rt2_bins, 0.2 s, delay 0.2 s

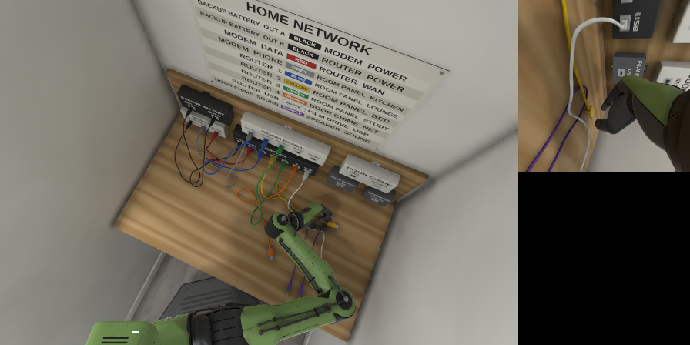R 314 -544 845, -50 -63 -59, 78 -62 0, 11, tips 15 29 124, 15 65 126, 6 43 74, -10 40 66. Base. Camera 157 -273 2063, 31 -6 -95, -21 -98 -1

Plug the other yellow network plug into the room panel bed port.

0 128 128 128 128 128 128 227 128 128 128 128 128 128 128 128 128 128 128 128 128 128 128
